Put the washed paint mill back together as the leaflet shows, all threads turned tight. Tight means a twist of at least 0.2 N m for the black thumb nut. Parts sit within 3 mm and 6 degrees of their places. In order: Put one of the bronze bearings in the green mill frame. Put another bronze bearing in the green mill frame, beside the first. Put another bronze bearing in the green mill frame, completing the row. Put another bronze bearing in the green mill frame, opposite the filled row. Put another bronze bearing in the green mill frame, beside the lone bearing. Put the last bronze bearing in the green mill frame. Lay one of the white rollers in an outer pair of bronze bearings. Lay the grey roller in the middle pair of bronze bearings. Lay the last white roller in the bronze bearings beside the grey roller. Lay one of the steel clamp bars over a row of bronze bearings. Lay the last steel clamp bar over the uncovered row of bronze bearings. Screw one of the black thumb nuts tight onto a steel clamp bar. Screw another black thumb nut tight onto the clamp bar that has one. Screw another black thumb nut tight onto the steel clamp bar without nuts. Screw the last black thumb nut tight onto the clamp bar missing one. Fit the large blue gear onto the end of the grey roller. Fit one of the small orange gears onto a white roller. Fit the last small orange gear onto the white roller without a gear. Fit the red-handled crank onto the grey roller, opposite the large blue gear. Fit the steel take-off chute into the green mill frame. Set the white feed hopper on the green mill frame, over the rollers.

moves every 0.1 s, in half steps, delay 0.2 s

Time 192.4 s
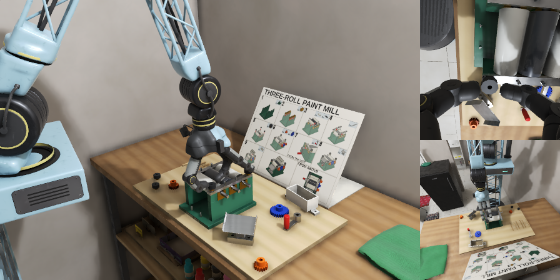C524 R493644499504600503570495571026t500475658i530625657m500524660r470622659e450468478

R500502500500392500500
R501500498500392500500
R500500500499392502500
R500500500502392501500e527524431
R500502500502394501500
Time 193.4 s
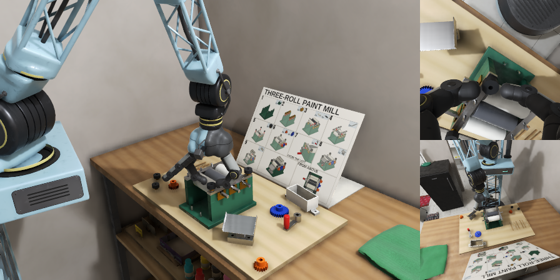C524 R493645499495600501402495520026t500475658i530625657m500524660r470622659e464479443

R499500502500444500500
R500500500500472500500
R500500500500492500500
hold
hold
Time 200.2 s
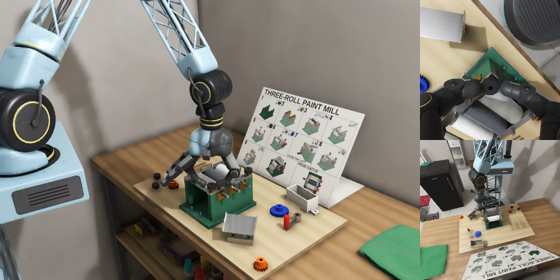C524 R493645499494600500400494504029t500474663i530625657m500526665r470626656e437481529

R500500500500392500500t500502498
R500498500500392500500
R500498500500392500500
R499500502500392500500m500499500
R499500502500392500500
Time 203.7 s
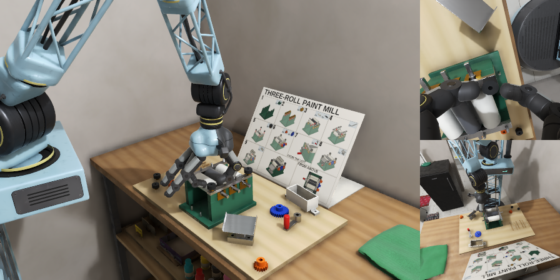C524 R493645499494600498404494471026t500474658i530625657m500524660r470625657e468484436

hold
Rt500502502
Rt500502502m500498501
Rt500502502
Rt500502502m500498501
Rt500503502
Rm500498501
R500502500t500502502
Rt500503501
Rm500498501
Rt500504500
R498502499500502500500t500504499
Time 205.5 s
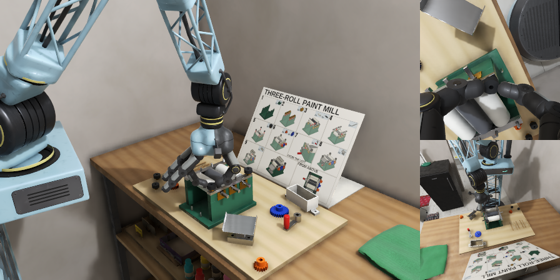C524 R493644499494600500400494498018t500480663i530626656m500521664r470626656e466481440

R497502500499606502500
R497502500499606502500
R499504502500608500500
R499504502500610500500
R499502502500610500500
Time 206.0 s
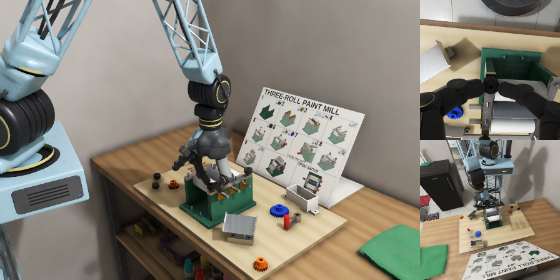C524 R493644499496600504444494583018t500480663i530626656m500521664r470626656e460474453

R499502502500610500500
R499502504498610499500
R500504503498610499500
R502502504500610500500
R502502504500610500500t500501500
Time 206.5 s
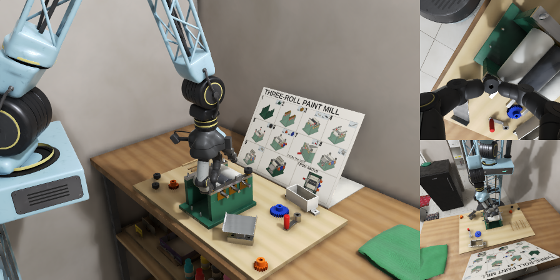C524 R493644499502600504552495585018t500480664i530626656m500521664r470626656e452469473

R500504503500608500500t500501499
R500504503498608499500t500501499m500498500
R502502501497610500500
R503502502499612502500t500503499
R502504501500614500500t500504499
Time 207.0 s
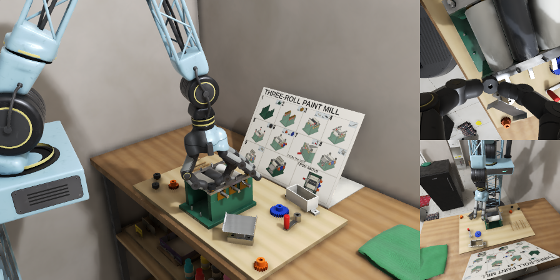C524 R493644499505600501599495510019t500478663i530626656m500521664r470626656e448468485

R502502501498616499500e483510562
R503502502498616499500t500502500
R504504501498618499500
R503502500499618502500m500498500
R503502500499614502500
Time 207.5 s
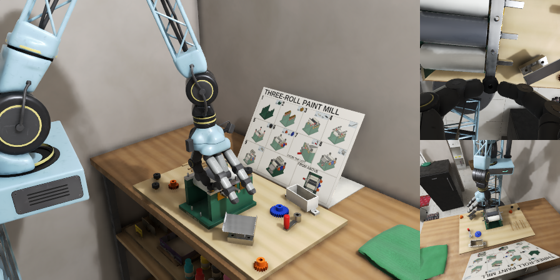C524 R493644499502600496556496417018t500479664i530626656m500520665r470626656e443470501

R503504500498612499500
R501504498498612499500
R501502498500610500500
R501504498500610500500
R501504498499612502500
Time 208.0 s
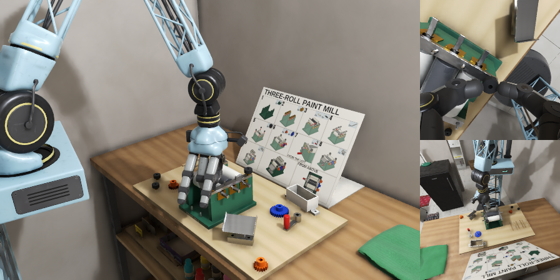C524 R493644499497600496453495412019t500478664i530626656m500520665r470626656e440475517

R501504498499610502500
R500504497500608500500
R500502497500598500500
R498502499500578500500
R500504500500554500500
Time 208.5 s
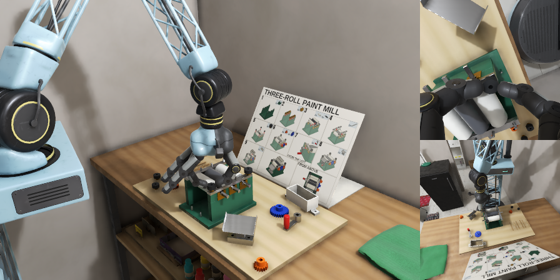C524 R493644499495600501400495505019t500478664i530626656m500521665r470626656e437482531

R498504499500526500500
hold
R500502500
hold
Rt500501500m500499500
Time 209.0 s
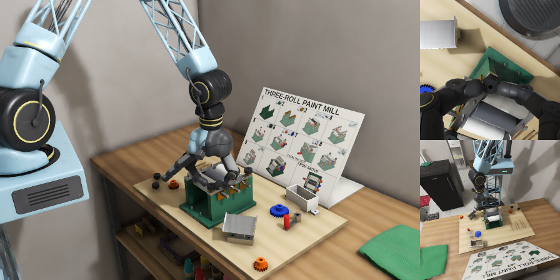C524 R493644499495600502407495536019t500479664i530626656m500521665r470626656e436483534

Rt500501500
Rt500499500m500501500
hold
R498502499500496500500t500498500m500501500
R498502499500480500500t500498500m500502500
R500502500500458500500t500495500m500505500
R500502500500428500500t500493497m500506498
R500500500500406500500t500496495i500499501m500502496r500499501
R499498502500396500500t500500495m500499496
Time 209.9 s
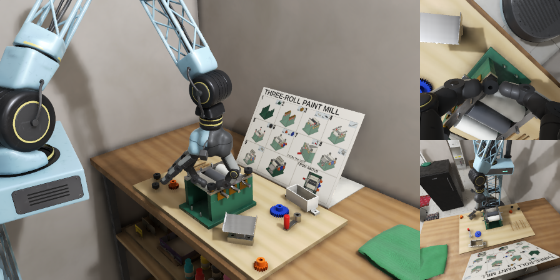C524 R493645499495600502402495521025t500476664i530626656m500524665r470626656e437482532

R499500502500394500500m500497497
R500500503500392500500m500498499
R500500500500392500500t500501499
R500498500500392500500
R500500500500390500500
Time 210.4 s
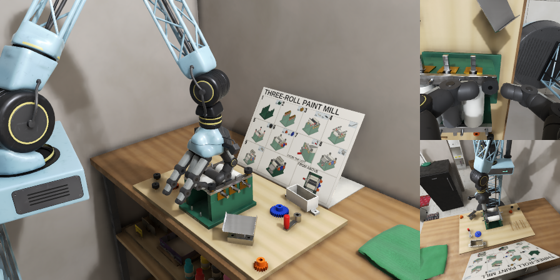C524 R493645500496600496436495424027t500473658i530625657m500524660r470625657e440476519

R499500502500388500500
R497500500500388500500
R498498499501388498500
R500498497502388501500
R500500500502390501500
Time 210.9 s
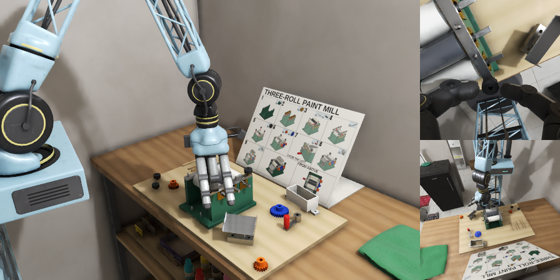C524 R493645500500600494526494404027t500474658i530625657m500524660r470625657e442472508

R500500500500390500500
R498500499500390500500
R498498499502392501500
R501500498502394501500
R501500498502394501500
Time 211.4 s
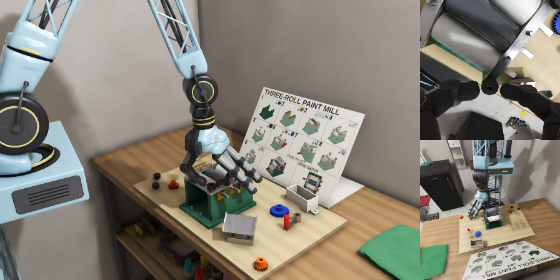C524 R493645500505600498599495487026t500474658i530625657m500524660r470625657e447468489

R498500499502394501500
R500500497502394501500
R500500497502394501500
R501500498502392501500
R501500498500390500500
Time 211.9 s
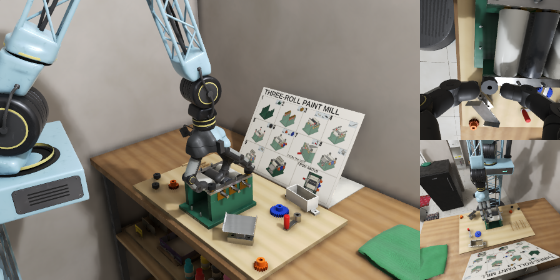C524 R493645499503600503563496578026t500474658i530625657m500524660r470625657e453469473

R503502500500392500500
R502502501502394501500e528520429
R502500501502394501500
R501500498502394501500
R500500500500394500500
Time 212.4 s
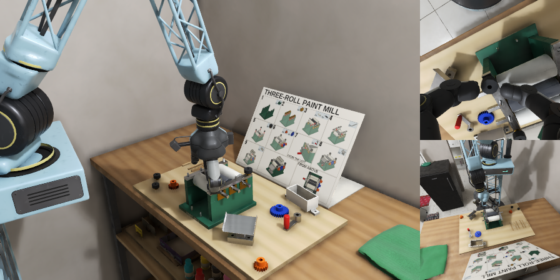C524 R493645500498600504474495596026t500474658i530625657m500524660r470625657e458472459

R500502500500394500500
R500502500500396500500
R500500500502402501500
R499500502500422500500
R499500502500444500500
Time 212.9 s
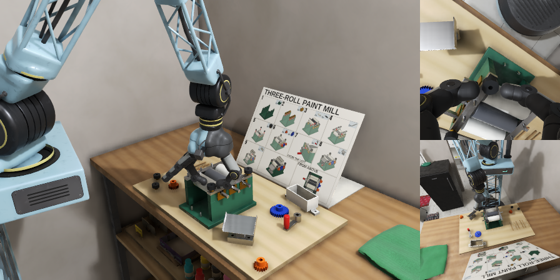C524 R493645499494600501402494519026t500474658i530625657m500524660r470625657e465480441

R499500502500470500500
hold
hold
hold
Rt500502502i500501499m500498501r500501499
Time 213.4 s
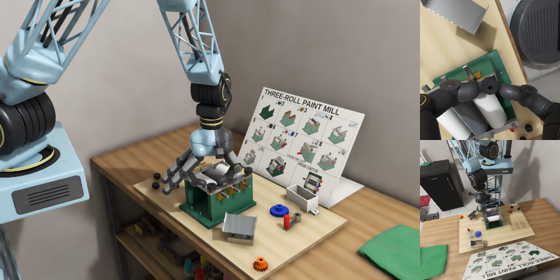C524 R493645499494600499402494484026t500474658i530625657m500524660r470625657e467482439

R500500500
Rt500502502
Rt500502502m500498501
Rt500502502
Rt500502502m500498501
Rt500503502
Rt500503501m500498501
Rt500503501
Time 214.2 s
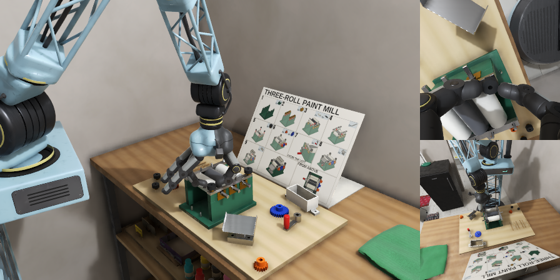C524 R493645499494600499401494484020t500478662i530626656m500521663r470626656e467482439

Rt500503501
Rt500504501m500498501
Rt500504500
R500502500500502500500t500504499
R498504499500516500500m500498501
R498504499500534500500e497496508
R498502499500564500500
R498502499500592500500
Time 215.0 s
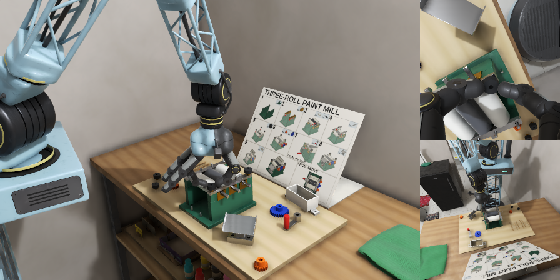C524 R493645499494600500400494497018t500480664i530626656m500521665r470626656e466481439

R497504500500604500500
R497504500500606500500
R497502500500606500500
R497502500500606500500
R499502502500608500500
